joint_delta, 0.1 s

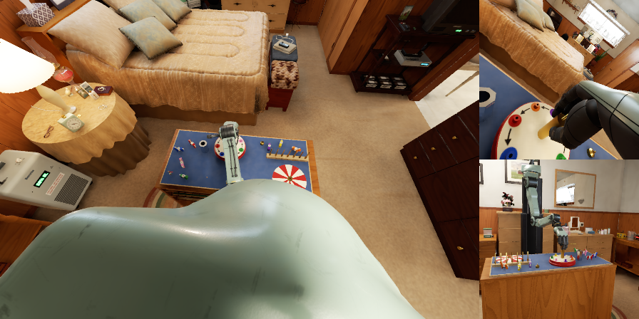R joints -30 13 91 -8 -66 13, 598 297 896, 6 3 -100, 95 30 6, 18, tips 20 35 148, 31 72 149, 8 73 149, -14 52 67. Torso joints 732. Base. Head 21 62. Camera 68 24 1696, 45 17 -88, 37 -93 0

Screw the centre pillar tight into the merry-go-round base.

R456515479367456701485t501517495i499494498m500491496r500500500 B500500500 E499500
